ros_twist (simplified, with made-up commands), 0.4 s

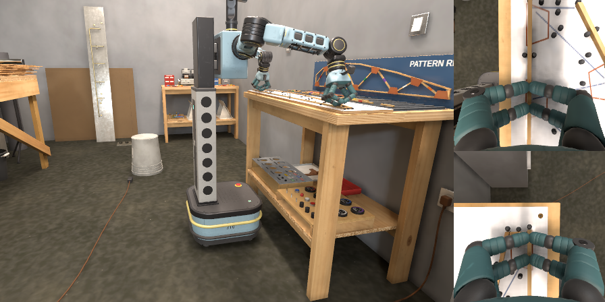R 296 -661 868, 0 -34 -94, -100 -1 0, 0, tips 19 -7 108, 19 6 109, -19 7 109, -19 -7 109. L 295 187 869, 0 34 -94, 100 0 0, 0, tips 19 6 108, 19 -7 108, -19 -7 109, -19 7 109. Base. Camera -354 -1561 998, 23 93 -28, 97 -24 0

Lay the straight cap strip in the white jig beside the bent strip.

right_twist: {linear: {x: 0.000, y: 0.000, z: 0.000}, angular: {x: 0.00, y: 0.00, z: 0.00}}
right_gripper: {position: 0.000}
right_thumb: {thumb_x: 0.000, thumb_y: -0.005, thumb_z: 0.000}
right_index: {index_x: 0.000, index_y: 0.004, index_z: 0.000}
right_middle: {middle_x: 0.000, middle_y: 0.006, middle_z: 0.002}
right_ring: {ring_x: 0.000, ring_y: -0.006, ring_z: 0.002}
left_twist: {linear: {x: -0.001, y: 0.001, z: 0.000}, angular: {x: 0.00, y: 0.00, z: 0.00}}
left_gripper: {position: 0.000}
left_thumb: {thumb_x: 0.000, thumb_y: 0.009, thumb_z: 0.002}
left_index: {index_x: 0.000, index_y: -0.005, index_z: 0.003}
left_middle: {middle_x: 0.000, middle_y: -0.006, middle_z: 0.001}
left_ring: {ring_x: 0.000, ring_y: 0.006, ring_z: 0.001}
cmd_vel: {linear: {x: 0.000, y: 0.000}, angular: {z: 0.000}}
